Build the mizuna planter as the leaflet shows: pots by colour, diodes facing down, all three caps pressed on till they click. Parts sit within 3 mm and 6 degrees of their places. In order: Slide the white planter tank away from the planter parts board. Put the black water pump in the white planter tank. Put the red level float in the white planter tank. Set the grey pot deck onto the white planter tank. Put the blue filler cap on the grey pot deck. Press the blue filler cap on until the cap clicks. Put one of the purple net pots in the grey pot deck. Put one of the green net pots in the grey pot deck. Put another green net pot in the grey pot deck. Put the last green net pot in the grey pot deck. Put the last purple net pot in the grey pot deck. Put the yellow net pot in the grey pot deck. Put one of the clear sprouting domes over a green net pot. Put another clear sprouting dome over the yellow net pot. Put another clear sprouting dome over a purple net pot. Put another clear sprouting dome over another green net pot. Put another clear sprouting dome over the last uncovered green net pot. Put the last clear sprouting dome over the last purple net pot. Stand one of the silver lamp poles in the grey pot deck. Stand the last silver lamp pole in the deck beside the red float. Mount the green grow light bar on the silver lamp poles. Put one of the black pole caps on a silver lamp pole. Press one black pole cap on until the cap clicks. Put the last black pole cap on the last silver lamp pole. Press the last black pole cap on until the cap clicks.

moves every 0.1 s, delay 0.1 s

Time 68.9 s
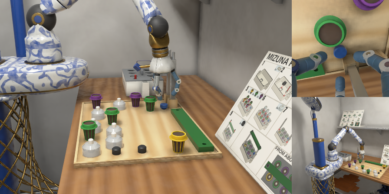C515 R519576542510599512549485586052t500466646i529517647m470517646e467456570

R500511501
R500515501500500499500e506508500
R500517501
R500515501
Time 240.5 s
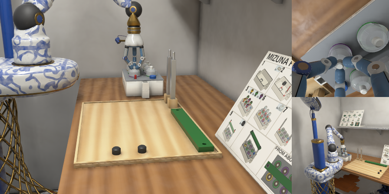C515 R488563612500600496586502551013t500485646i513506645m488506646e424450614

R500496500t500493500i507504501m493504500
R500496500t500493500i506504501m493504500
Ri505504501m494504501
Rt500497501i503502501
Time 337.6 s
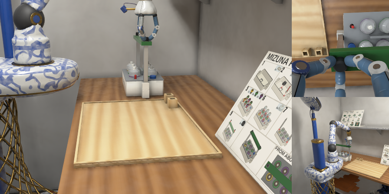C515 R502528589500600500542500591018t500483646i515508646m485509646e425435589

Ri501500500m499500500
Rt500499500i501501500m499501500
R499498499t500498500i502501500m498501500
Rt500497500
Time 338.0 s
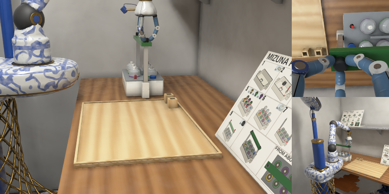C515 R502528589500600500542500591022t500481646i517509647m483509647e426435589

R500497500t500491500i508505499m493504499
R500496500t500491500i509505499m492505500
hold
R500499500i504503500m495503500
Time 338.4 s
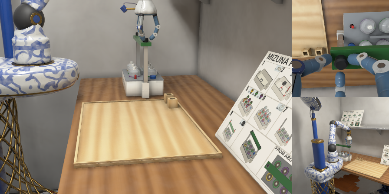C515 R501527589500600500542500591035t500473646i522512646m478512646e425435589

hold
Rt500499500
R500499500
R500494500
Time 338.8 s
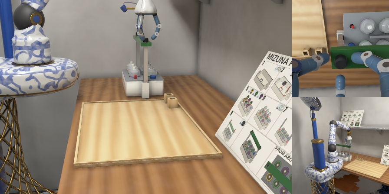C515 R501527589500600500542500591044t500470646i526515646m474515646e425435589

R498487499
R493482498
R487479498
R477475497
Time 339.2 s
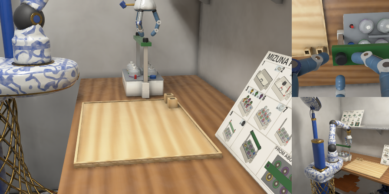C515 R500522589500600500542500591045t500470646i526515646m474515646e423433587

R467474495
R460476494
R458481494
R460489494
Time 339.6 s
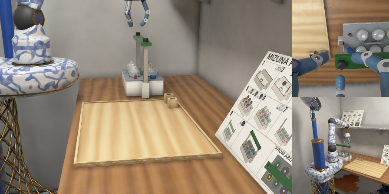C515 R488512587501600500542499591045t500470646i526515646m474515646e409426576

R465497494
R476505496
R486511499
R494509500
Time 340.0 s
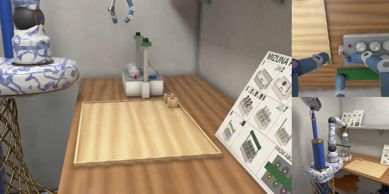C515 R473510584501600500542499591045t500470646i526515646m474515646e399423560

hold
hold
hold
hold
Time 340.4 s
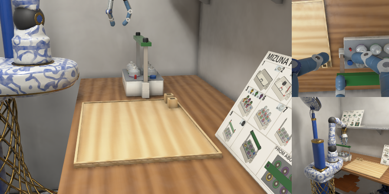C515 R472512584500600500542500591045t500470646i526515646m474515646e398423559

hold
hold
hold
hold
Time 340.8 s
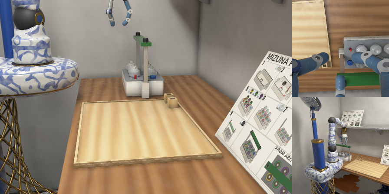C515 R472512584500600500542500591045t500470646i526515646m474515646e398423559

hold
hold
hold
hold
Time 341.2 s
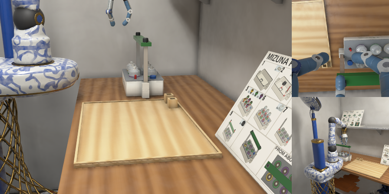C515 R472512584500600500542500591045t500470646i526515646m474515646e398423559

done
